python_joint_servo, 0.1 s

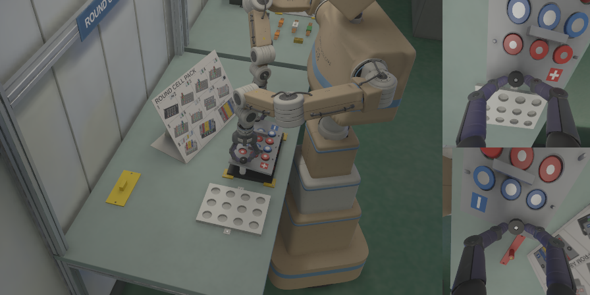R joints 106 -7 -134 104 -42 5 -158, 313 -84 97, -1 0 -100, 100 -10 -1, 27, tips 0 -22 146, 0 21 147. L joints 88 11 -108 79 -71 1 148, 413 145 97, 0 0 -100, -98 18 0, 26, tips 0 21 146, 0 -21 147. Torso joints 597. Base. Camera 685 1331 1369, -11 -70 -71, -99 15 0
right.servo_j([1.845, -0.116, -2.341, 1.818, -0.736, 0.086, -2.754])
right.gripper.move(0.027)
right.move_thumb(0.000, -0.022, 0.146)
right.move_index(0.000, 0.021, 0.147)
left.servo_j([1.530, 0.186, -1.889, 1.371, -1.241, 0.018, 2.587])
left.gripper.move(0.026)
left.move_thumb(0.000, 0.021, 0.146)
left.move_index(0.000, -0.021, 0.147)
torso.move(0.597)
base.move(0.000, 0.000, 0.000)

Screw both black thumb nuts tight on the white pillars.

right.servo_j([1.833, -0.110, -2.324, 1.818, -0.761, 0.072, -2.644])
right.gripper.move(0.010)
right.move_thumb(0.000, -0.014, 0.143)
right.move_index(0.000, 0.008, 0.142)
left.servo_j([1.538, 0.192, -1.905, 1.391, -1.224, 0.016, 2.493])
left.gripper.move(0.011)
left.move_thumb(0.000, 0.018, 0.146)
left.move_index(0.000, -0.015, 0.144)
